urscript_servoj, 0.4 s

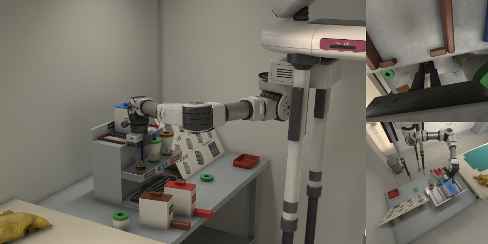R joints -72 93 96 103 88 84 150, 707 174 179, 0 0 -100, -2 -100 0, 13. Torso joints 664. Base. Camera -329 1718 878, 46 -84 -28, -88 -48 0
servoj([-1.2536, 1.6215, 1.6707, 1.8055, 1.5406, 1.4646, 2.6097])
rq_move(224)
set_torso([0.664])
set_base([0.000, 0.000, 0.0000])

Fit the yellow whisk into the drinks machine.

servoj([-1.2462, 1.6040, 1.6940, 1.7933, 1.5551, 1.4523, 2.6139])
rq_move(239)
set_torso([0.663])
set_base([0.000, 0.000, -0.0001])
